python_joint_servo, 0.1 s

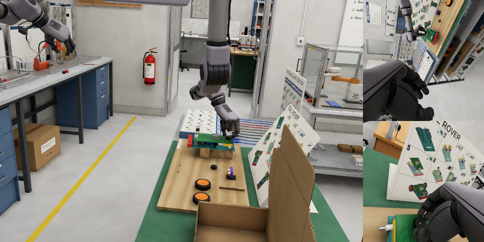R joints -1 4 70 -20 -97 140, 280 -391 114, 0 1 -100, -75 -66 -1, 24, tips 15 27 124, 22 66 126, 5 66 125, -12 43 55, -28 40 51. L joints -22 69 113 -80 41 68, 400 310 431, 65 0 -76, 14 98 11, 24, tips 15 -27 124, 22 -66 125, 5 -67 125, -11 -40 66, -27 -38 59. Torso joints 789. Base. Camera -978 39 597, 94 -16 -31, -15 -99 6
right.servo_j([-0.020, 0.067, 1.223, -0.345, -1.695, 2.449])
right.gripper.move(0.024)
right.move_thumb(0.015, 0.027, 0.124)
right.move_index(0.022, 0.066, 0.126)
right.move_middle(0.005, 0.066, 0.125)
right.move_ring(-0.012, 0.043, 0.055)
right.move_little(-0.028, 0.040, 0.051)
left.servo_j([-0.382, 1.212, 1.966, -1.403, 0.714, 1.182])
left.gripper.move(0.024)
left.move_thumb(0.015, -0.027, 0.124)
left.move_index(0.022, -0.066, 0.125)
left.move_middle(0.005, -0.067, 0.125)
left.move_ring(-0.011, -0.040, 0.066)
left.move_little(-0.027, -0.038, 0.059)
torso.move(0.789)
base.move(0.000, 0.000, 0.000)

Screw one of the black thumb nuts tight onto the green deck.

right.servo_j([-0.154, 0.033, 1.327, -0.562, -1.456, 2.091])
right.gripper.move(0.028)
right.move_thumb(0.015, 0.025, 0.124)
right.move_index(0.022, 0.067, 0.126)
right.move_middle(0.005, 0.068, 0.125)
right.move_ring(-0.012, 0.042, 0.057)
right.move_little(-0.028, 0.039, 0.052)
left.servo_j([-0.383, 1.211, 1.966, -1.403, 0.714, 1.181])
left.gripper.move(0.025)
left.move_index(0.022, -0.067, 0.125)
left.move_little(-0.027, -0.037, 0.059)
